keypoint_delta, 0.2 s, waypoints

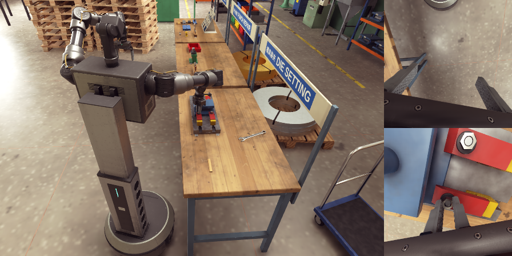R 66 1060 1536, 0 100 0, 55 0 -84, 18. L -481 716 1716, 0 100 0, -97 0 24, 110. Base. Camera 1163, 1 62 78, 100 -1 0

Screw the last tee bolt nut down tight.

R500500500520500499480500502 L500500500 B500500500
